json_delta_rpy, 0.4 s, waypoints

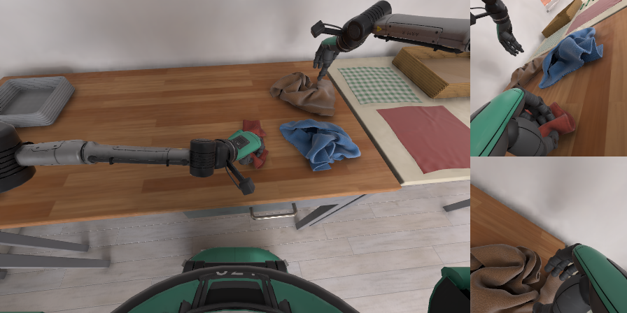R 730 -299 919, 8 -1 -100, 99 -8 9, 50, tips 15 15 125, 21 79 125, 4 79 125, -13 80 122, -28 82 110. L 424 -54 820, 22 -19 -96, -67 68 -29, 15, tips 16 -36 121, 21 -64 124, 4 -68 124, -12 -66 122, -27 -68 109. Base. Head 0 49. Camera 138 0 1265, 55 0 -84, 0 -100 0

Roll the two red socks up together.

{"right": {"position": {"x": 0.2, "y": -0.1, "z": -0.2}, "rotation": {"roll": -0.5, "pitch": 0.1, "yaw": 0.0}, "thumb": {"thumb_x": 0.1, "thumb_y": -0.2, "thumb_z": 0.0}, "index": {"index_x": 0.0, "index_y": 0.2, "index_z": 0.0}, "middle": {"middle_x": 0.0, "middle_y": 0.1, "middle_z": 0.0}, "ring": {"ring_x": 0.0, "ring_y": 0.2, "ring_z": 0.0}, "little": {"little_x": 0.1, "little_y": -0.4, "little_z": -0.1}}, "left": {"position": {"x": 2.1, "y": -2.0, "z": -2.3}, "rotation": {"roll": -2.8, "pitch": -2.5, "yaw": 0.0}, "grip": 0.00, "thumb": {"thumb_x": 0.3, "thumb_y": -7.7, "thumb_z": -1.6}, "index": {"index_x": -0.4, "index_y": 8.5, "index_z": -1.4}, "middle": {"middle_x": 0.0, "middle_y": 6.1, "middle_z": -0.5}, "ring": {"ring_x": 0.0, "ring_y": 6.2, "ring_z": 0.1}, "little": {"little_x": -0.2, "little_y": 6.0, "little_z": 0.1}}, "base": {"forward": 0.1, "left": 0.1, "turn_left": 0.0}, "head": {"pan": -0.1, "tilt": -0.1}}
